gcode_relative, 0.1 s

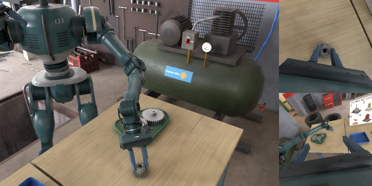R 357 -84 469, 47 72 -50, 79 -60 -11, 110. L 675 291 35, 53 5 -85, 11 -99 1, 34. Base. Camera 1238 142 671, -84 22 -50, 25 97 0

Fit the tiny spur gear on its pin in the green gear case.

T2 G91 G1 X0.0 Y0.0 Z1.0 A0.0 B0.0 C0.0 S0.1
